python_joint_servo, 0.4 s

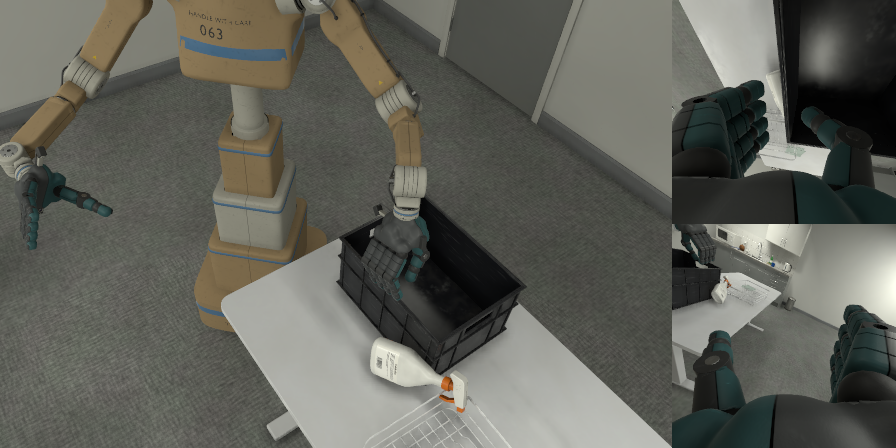R joints 19 33 61 120 -65 -26, 640 -274 364, 56 82 -7, 78 -50 37, 156, tips 0 -96 181, 43 93 184, 14 93 184, -14 93 184, -43 93 184. L joints 23 46 72 -137 79 128, 594 552 279, 33 5 -94, -66 73 -19, 52, tips 0 40 181, 43 -37 183, 14 -37 183, -14 -37 183, -43 -37 183. Torso joints 721. Camera 1491 508 1458, -66 -9 -75, -17 98 4
right.servo_j([0.336, 0.569, 1.072, 2.099, -1.131, -0.461])
right.gripper.move(0.156)
right.move_thumb(0.000, -0.096, 0.181)
right.move_index(0.043, 0.093, 0.184)
right.move_middle(0.014, 0.093, 0.184)
right.move_ring(-0.014, 0.093, 0.184)
right.move_little(-0.043, 0.093, 0.184)
left.servo_j([0.398, 0.796, 1.263, -2.397, 1.387, 2.232])
left.gripper.move(0.052)
left.move_thumb(0.000, 0.040, 0.181)
left.move_index(0.043, -0.037, 0.183)
left.move_middle(0.014, -0.037, 0.183)
left.move_ring(-0.014, -0.037, 0.183)
left.move_little(-0.043, -0.037, 0.183)
torso.move(0.721)

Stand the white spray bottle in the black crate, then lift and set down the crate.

left.servo_j([0.399, 0.772, 1.226, -2.417, 1.355, 2.213])
left.gripper.move(0.042)
left.move_thumb(0.000, 0.035, 0.181)
left.move_index(0.043, -0.033, 0.183)
left.move_middle(0.014, -0.033, 0.183)
left.move_ring(-0.014, -0.033, 0.183)
left.move_little(-0.043, -0.033, 0.183)
